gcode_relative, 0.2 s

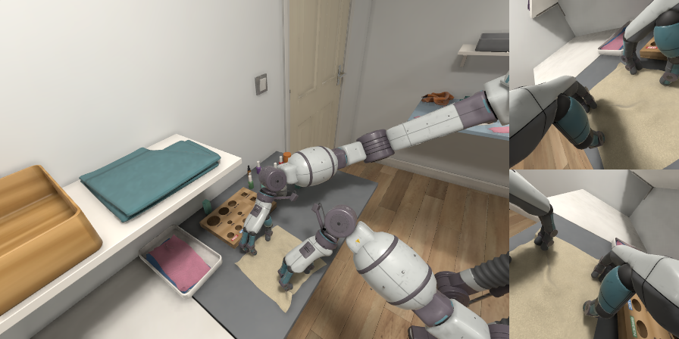R 828 63 22, -5 6 -100, 51 86 2, 58, tips 21 19 153, 30 97 155, 6 97 155. L 678 160 21, 6 -3 -100, -72 -70 -2, 58, tips 21 -19 153, 30 -97 155, 6 -97 155. Base. Camera 628 605 755, 27 -78 -57, -96 -27 -9

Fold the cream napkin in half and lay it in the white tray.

T1 G91 G1 X-0.5 Y0.0 Z-1.4 A0.0 B0.0 C0.0 S58.2
T2 G91 G1 X0.0 Y0.0 Z0.0 A0.0 B0.0 C0.0 S58.7
